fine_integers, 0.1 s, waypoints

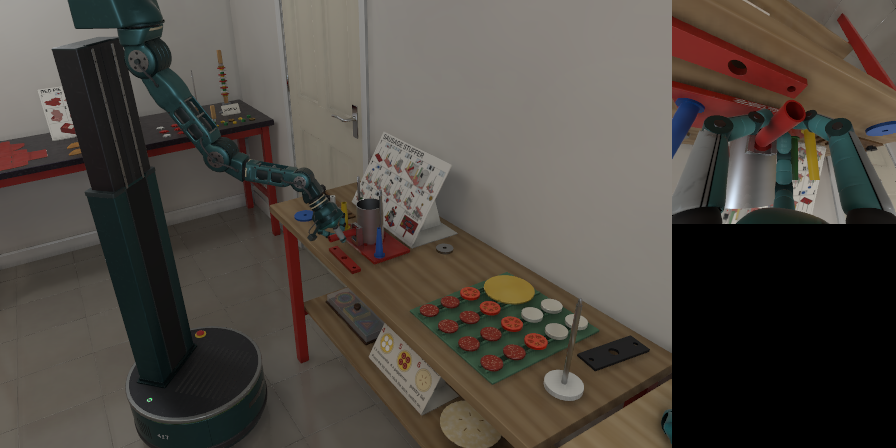R 598 96 62, 16 48 -86, -68 69 26, 21, tips 0 -24 152, 13 7 150, -15 9 150. Base. Camera 1052 -1375 906, -27 85 -46, 96 27 -5
59754,9566,6248,-9651,25679,5817,2072,0,-2389,15160,1276,737,14989,-1503,868,15014,0,0,0

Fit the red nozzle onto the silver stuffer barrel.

59755,9573,5800,-9609,25619,5923,526,0,-609,14298,1236,-186,14849,-1095,-437,14566,0,0,-2
